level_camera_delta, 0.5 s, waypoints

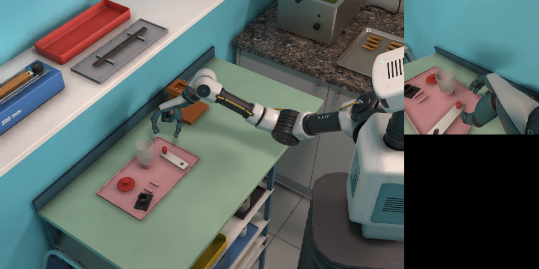R -150 1245 1265, -17 85 -50, -95 -1 31, 54, tips 15 12 124, 24 81 125, 6 81 125, -10 40 67, -21 39 60. Base. Camera 2244, -2 71 71, 100 2 0

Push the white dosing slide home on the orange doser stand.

R492546472499500499482t500509500i500490500m500490500l500500500 B500500500
